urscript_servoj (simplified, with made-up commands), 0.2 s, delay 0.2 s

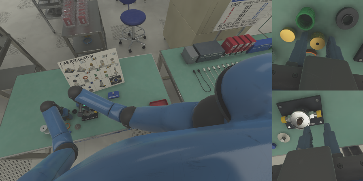R joints -43 32 63 0 -95 51, 479 151 117, -1 -1 -100, -15 -99 1, 25. L joints 17 17 70 0 -86 -27, 514 346 21, 0 0 -100, -17 -99 0, 38. Torso joints 794. Base. Camera 91 -25 882, 45 -19 -87, -39 -92 0
right: servoj([-0.7447, 0.5631, 1.0915, -0.0050, -1.6662, 0.8969])
right: rq_move(187)
left: servoj([0.2912, 0.2883, 1.2218, -0.0018, -1.5094, -0.4638])
left: rq_move(151)
set_torso([0.794])
set_base([0.000, 0.000, 0.0000])

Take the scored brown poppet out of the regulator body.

right: servoj([-0.7881, 0.7082, 0.7660, 0.0004, -1.4765, 0.9598])
left: servoj([0.2903, 0.2870, 1.2245, -0.0016, -1.5108, -0.4630])
